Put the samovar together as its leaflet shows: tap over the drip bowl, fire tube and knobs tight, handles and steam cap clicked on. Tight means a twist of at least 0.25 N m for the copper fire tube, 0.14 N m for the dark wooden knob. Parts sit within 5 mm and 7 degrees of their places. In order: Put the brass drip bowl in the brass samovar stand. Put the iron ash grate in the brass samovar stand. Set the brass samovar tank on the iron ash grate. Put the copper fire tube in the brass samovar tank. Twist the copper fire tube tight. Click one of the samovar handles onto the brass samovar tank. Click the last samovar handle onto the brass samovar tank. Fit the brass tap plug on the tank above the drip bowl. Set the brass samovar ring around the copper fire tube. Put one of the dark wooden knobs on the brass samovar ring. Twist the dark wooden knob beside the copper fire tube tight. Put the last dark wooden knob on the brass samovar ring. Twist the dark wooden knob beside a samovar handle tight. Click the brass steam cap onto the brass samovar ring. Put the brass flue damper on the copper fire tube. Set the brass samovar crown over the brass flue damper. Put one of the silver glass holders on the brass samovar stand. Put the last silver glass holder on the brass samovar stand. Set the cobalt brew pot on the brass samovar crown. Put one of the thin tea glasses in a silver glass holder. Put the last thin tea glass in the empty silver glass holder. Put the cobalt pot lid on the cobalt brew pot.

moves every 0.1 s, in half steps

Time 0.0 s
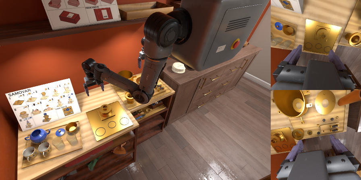C542 R525660504500600500586500551094e603622461 L436668427500600500586500551094e516628387

hold
L489506493502496500500
L473518483505488503500
L455530472509478506500
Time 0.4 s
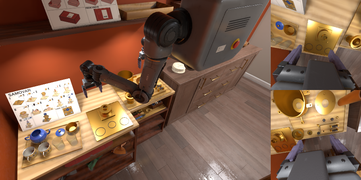C542 R525660504500600500586500551094e603622461 L432670425498600503583500556094e515628387

L439540462510470509500
L428544457512468511500
L425546454511466513500
L425546454511466513500
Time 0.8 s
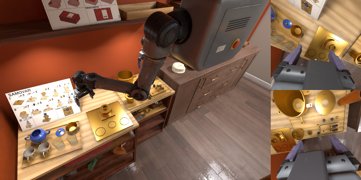C542 R525660504500600500586500551094e603622461 L417681415489599510566500575094e512627391

L423544452511466515500
L423544452508466516500
L425546452508466516500
L424544450508464516500
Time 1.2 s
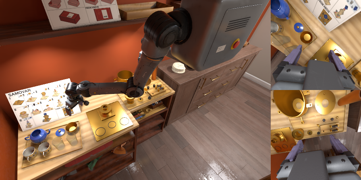C542 R525660504500600500586500551094e603622461 L402690406477597513548500588094e504625395

L424542450506464516500
L435536457504472516500
L452528469503478511500
L473516483500486506500
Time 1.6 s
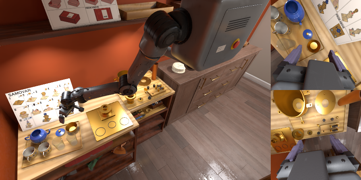C542 R525660504500600500586500551094e603622461 L388698397465593510526499597094e494622395

L487504493
L497500497
hold
hold
R500504500 L500504500
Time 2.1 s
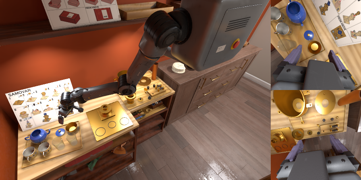C542 R525660504500600500586500551094e603622461 L387699396464593509525500597094e493621395

R500518500e500518500 L500516500e501518504
R500534500e500536500 L500532500e503536505
R502546500e500544500 L502546500e502544500
R500552500e502542499 L500554500e497540497
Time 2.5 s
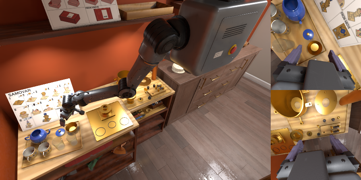C542 R525667504500600500586500551094e603628461 L387705396464593509525500597094e493627395

R500550500e502542499 L498550500e498540500
R500542500e500542500 L500542500e502542500
R500538500e500542500 L500540500e502542500
R500538500e500540500 L500540500e502542500
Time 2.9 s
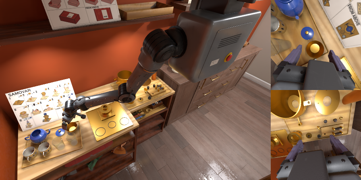C542 R525679504500600500586500551094e603638461 L387717396464593509525500597094e493637395

R500536500e500540500 L500534500e504542501
R500524500e498536501 L500524500e506538501
hold
R498500500
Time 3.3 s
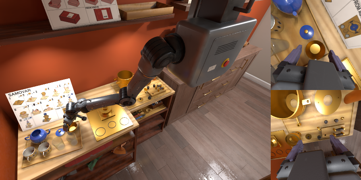C542 R525683504500600500586500551094e603645461 L387721396464593509525500597094e493644395

hold
hold
hold
L502516500
L504530501
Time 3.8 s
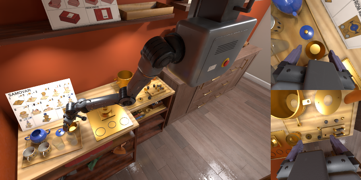C542 R525683504500600500586500551094e603645461 L387722396464593509525500597094e493643395

L504538501501500502500
L502540500
L502534500500500500500
L500524500
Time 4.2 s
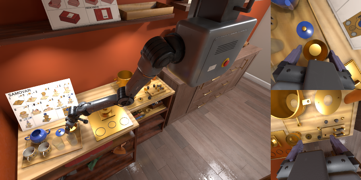C542 R525683504500600500586500551094e603645461 L387731397463593510525500597094e490643394

L500512500
hold
hold
L500500500500500500492
L500500500
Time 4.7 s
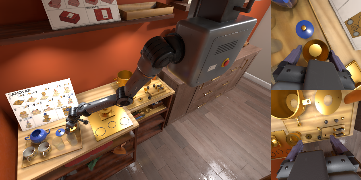C542 R525683504500600500586500551094e603645461 L387732397463593509525500597094e489642394

hold
hold
L500500500500500500492
hold
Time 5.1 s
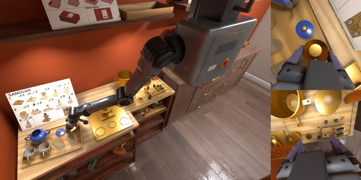C542 R525683504500600500586500551094e603645461 L387732397463593509525500597081e489642394

L500500500500500500492
hold
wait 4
Le500502492
Le502504474
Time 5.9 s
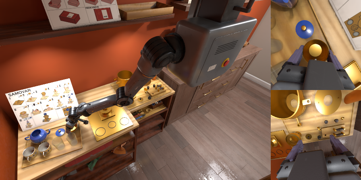C542 R525683504500600500586500551094e603645461 L387732397463593509525500597081e489642393

Le503506462
Le500504457
Le497502456
Le492498457
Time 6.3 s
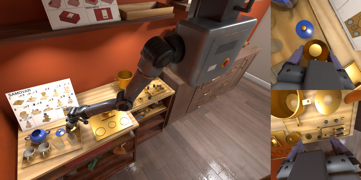C542 R525683504500600500586500551094e603645461 L387732397463593509525500597081e490643384

Le490496458
L500498500e489494460
L500482498e503500472
L504464501e518508484
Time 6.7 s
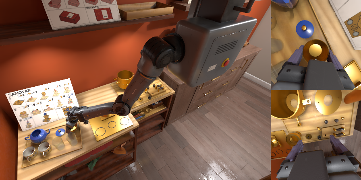C542 R525683504500600500586500551094e603645461 L388730396463593509525500597081e489643376

L521456505500496500500
L542458506500494500500
L570468509500494500500
L590476512500492500500
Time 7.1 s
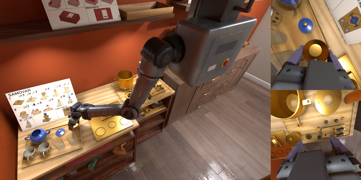C542 R525683504500600500586500551094e603645461 L397721398463593508521500598081e502648374

L601486515500490500500
L603492516500492500500
L603496516500492500500
L603500516500492500500
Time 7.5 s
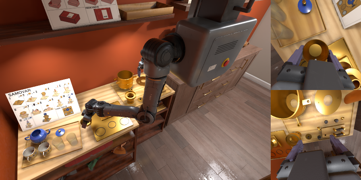C542 R525683504500600500586500551094e603645461 L419719401462592505515500599081e524651369

L603500517500492498500
L603500516500492498500
L601504515500490500500
L601510515500492500500
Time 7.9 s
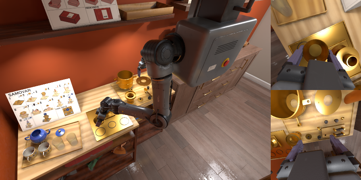C542 R525683504500600500586500551094e603645461 L442719405462593503508500600081e541648361

L595518516500492500500
L583526513500492500500
L556532508500494500500
L528534505
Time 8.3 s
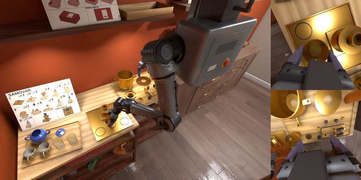C542 R525683504500600500586500551094e603645461 L460725407462593501502500600081e548644356

L510520502
L502506500
hold
hold
hold
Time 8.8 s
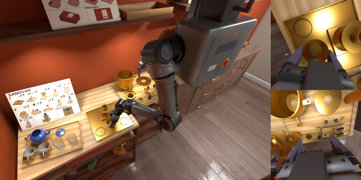C542 R525683504500600500586500551094e603645461 L461727407462593501502500600081e549645356

L498502501
L497506503
L497508503
L498508501
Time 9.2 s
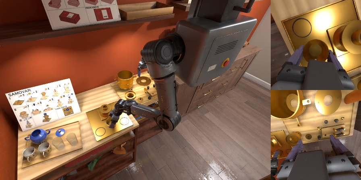C542 R525683504500600500586500551094e603645461 L461729408462593501502500600081e548645357

L498508501
L500508502
L500508500
L500508500
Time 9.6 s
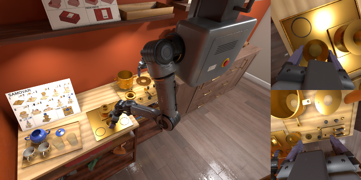C542 R525683504500600500586500551094e603645461 L461731408462593501502500600081e548645358

L500508500
L500508500
hold
L500500500
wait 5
L500500500500500500513
hold
hold
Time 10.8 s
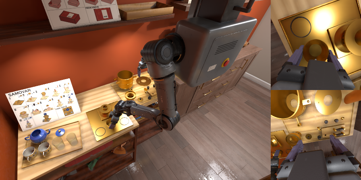C542 R525683504500600500586500551094e603645461 L461732408462593501502500600081e547646358

hold
hold
hold
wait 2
R500498500 L500498498
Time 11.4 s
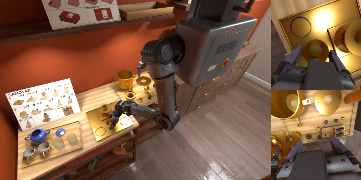C542 R525683504500600500586500551094e603645461 L461732408462593501502500600094e547646358

R500486500e500486500 L500486498e504486501
R500470500e500470500 L500470500e501470502
R500458502e500460500 L500458502e500460500
R500450500e498458501 L500450500e501458496
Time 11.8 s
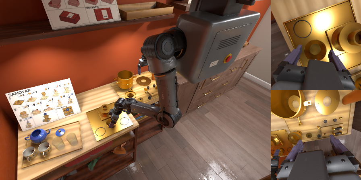C542 R525675504500600500586500551094e603639461 L461724408462593501502500600094e548640358

R500452500e498458501 L500452498e503458497
R498456500e500460500 L500458500e500460500
R500460500e500460500 L500460502e500460500
R500464500e500460500 L500462502e500460502
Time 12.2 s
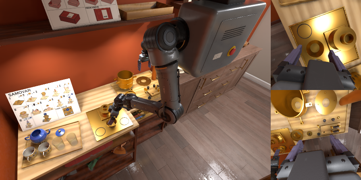C542 R525665504500600500586500551094e603630461 L461714408462593501502500600094e548631358

R500472500e502460499 L500472500e497462503
R500486500e502474499 L500488500e497476503
Le500492502
hold
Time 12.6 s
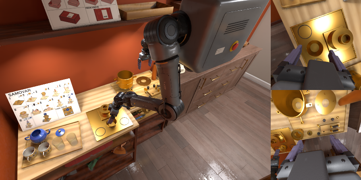C542 R525663504500600500586500551094e603624461 L461712408462593501502500600094e548625359

hold
hold
L516498516500506498500
L535498533501514496500
L555500553501524496500
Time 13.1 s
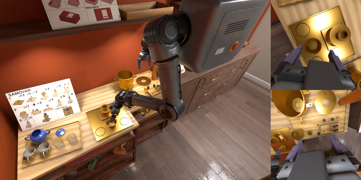C542 R525663504500600500586500551094e603625461 L464712412464593503507499600094e549625358

L568500566499530496500
L575498572499534496500
L576498575499534496500
L577500573499534496500
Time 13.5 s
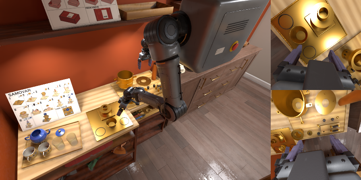C542 R525663504500600500586500551094e603625461 L480711427468594511531500595094e550625357

L577500573499534496500
L577498573497534495500
L575498572497534495500
L574498574499534496500
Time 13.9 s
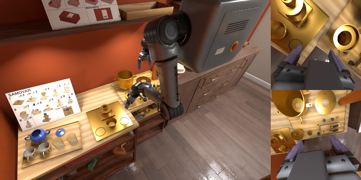C542 R525663504500600500586500551094e603625461 L497711443475595517555500583094e547626360

L577498573497534495500
L577498571497534495500
L577498573497532497500
L577498571497532497500
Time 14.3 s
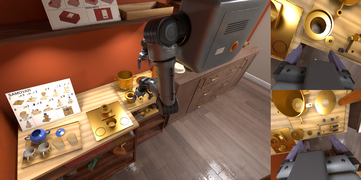C542 R525663504500600500586500551094e603625461 L514711459482596520575500567094e544629368

L577500573497534497500
L575504570497534497500
L575508570497534497500
L570516565497532497500
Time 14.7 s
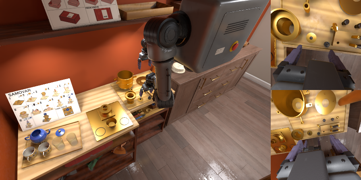C542 R525663504500600500586500551094e603625461 L531712475489597521589500545094e543630380

L562526557497528497500
L540532537497522497500
L520530517499516498500e489500526
L507520504e485502509
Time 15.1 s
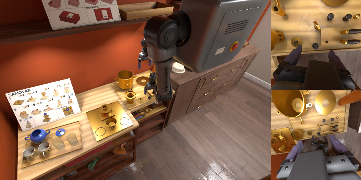C542 R525663504500600500586500551094e603625461 L541718484494598520596500529094e542630391

L500506500500502500500e496502501
hold
hold
L499516498500500500460
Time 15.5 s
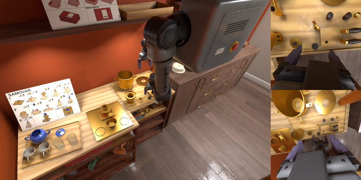C542 R525663504500600500586500551094e603625461 L541719484495598520596500528094e542630391

L499532498500502500460e491500510
L500540500500502500460e484500515
L498542500500500500460e487498519
L500534498500500500460e492498516
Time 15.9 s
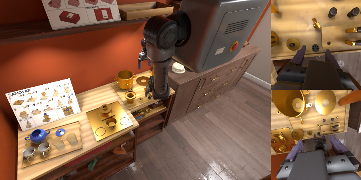C542 R525663504500600500586500551094e603625461 L541727483494598520596500527061e540630395

L502522500500500500473e493500511
L500512500e495500505
hold
hold
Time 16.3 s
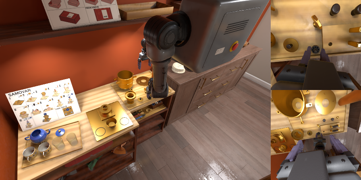C542 R525663504500600500586500551094e603625461 L541731483494598520596500527034e538630396

hold
hold
hold
L500500500500500500466
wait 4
